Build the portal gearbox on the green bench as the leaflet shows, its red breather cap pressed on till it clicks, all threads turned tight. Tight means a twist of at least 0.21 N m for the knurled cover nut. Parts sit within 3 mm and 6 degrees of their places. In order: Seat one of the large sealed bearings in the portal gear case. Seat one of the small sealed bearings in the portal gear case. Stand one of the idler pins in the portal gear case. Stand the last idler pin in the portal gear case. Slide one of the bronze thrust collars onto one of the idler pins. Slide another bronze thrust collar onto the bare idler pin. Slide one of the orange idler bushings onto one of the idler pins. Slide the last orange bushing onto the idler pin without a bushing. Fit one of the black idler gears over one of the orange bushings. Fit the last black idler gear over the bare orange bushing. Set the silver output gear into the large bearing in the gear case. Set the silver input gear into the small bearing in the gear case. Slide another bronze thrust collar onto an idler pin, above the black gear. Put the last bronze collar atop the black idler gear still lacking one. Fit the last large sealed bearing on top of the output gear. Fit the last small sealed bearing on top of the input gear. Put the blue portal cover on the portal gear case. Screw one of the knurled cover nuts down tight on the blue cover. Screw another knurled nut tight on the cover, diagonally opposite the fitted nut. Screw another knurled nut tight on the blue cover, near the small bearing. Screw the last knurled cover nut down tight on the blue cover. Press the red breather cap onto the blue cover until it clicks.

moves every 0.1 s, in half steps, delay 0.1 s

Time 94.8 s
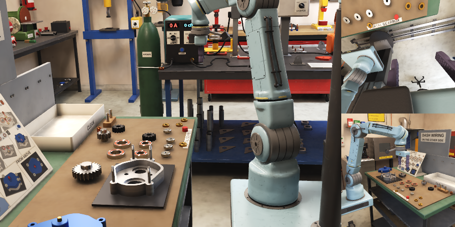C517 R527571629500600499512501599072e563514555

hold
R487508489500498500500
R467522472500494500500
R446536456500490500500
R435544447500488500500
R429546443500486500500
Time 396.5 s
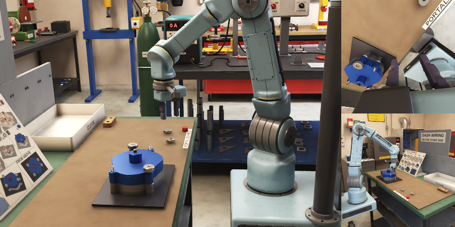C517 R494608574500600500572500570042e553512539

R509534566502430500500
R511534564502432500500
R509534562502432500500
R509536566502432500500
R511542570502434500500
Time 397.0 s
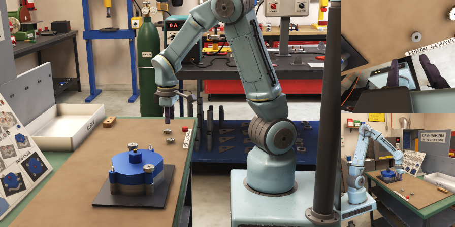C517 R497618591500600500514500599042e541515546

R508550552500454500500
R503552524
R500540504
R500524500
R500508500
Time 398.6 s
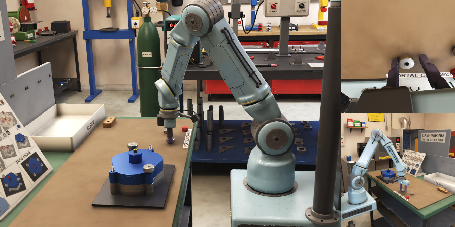C517 R497639598500600500494500600042e523524554

hold
R498500500500500500460
R500500500500500500460
R500500500500500500460
R500500500500500502466
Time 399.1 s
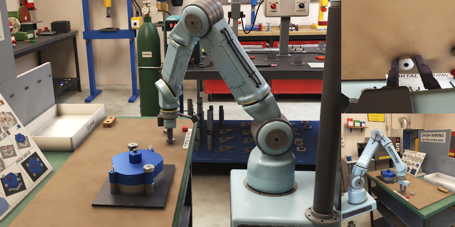C517 R497639599500600500494500600029e523524554

hold
hold
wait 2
R500472496
R498444490500498498500
R495436476500492500500
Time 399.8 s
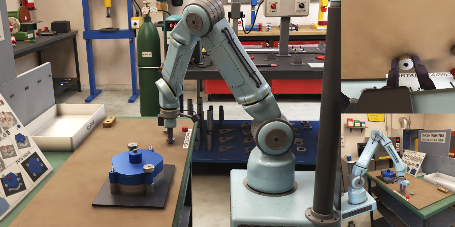C517 R497635598499600500494500600029e528521552

R488442465500482500500
R488458459500454500500
R488470457500424500500
R488476457500410500500
R486476453502408500500
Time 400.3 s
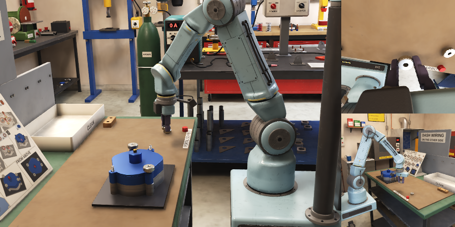C517 R494622588500600500452500588029e541515549

R486478453502408500500
R486478453500408500500
R488478455498410500500
R488478453500408500500
R486480451500408500500
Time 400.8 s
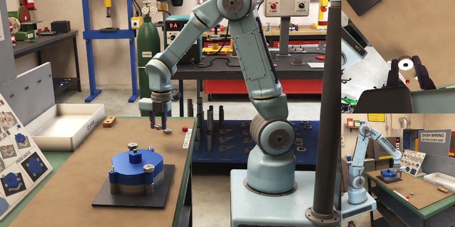C517 R491616575500600500402500518029e549513548

R486480453500410500500
R488478453500408500500
R488478457500412500500
R491486468500436500500
R495494482500466500500
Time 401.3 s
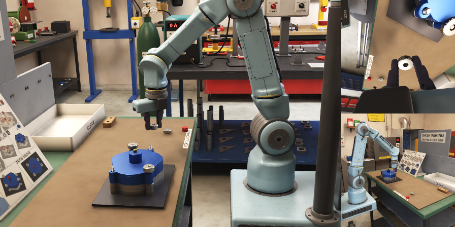C517 R487610562500600500421500439029e552512547

R497494488498478500500
R498494490498480500500
R496496490500480500500
R495494488500478500500
R497494488500478500500
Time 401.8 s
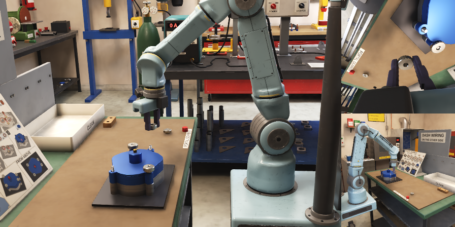C517 R486609559500600499437500423029e553512547

R498494490500480500500
R498496490500482500500e502500508
R498498492500484500500e503500518
R498496494500486500500e503500520
R498496494500488500500e503500520
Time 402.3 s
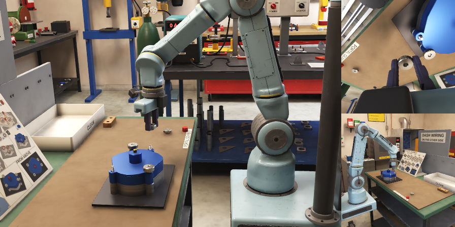C517 R485608556500600499451499413029e553512550

R498498494500488500500e501500520
R500498494500488500500e501502522
R500498492500488500500e501502522
R498496494500488500500e501502522
R498496494500488500500e499502522
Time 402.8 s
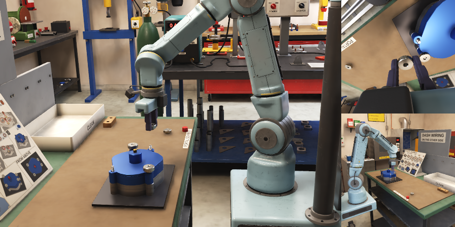C517 R485607555500600500462500408029e554512556

R498498492500488500500e499502522
R498498492500488500500e499504522
R498498494500488500500e499504524
R498496494500488500500e499504524
R498496494500488500500e499504522
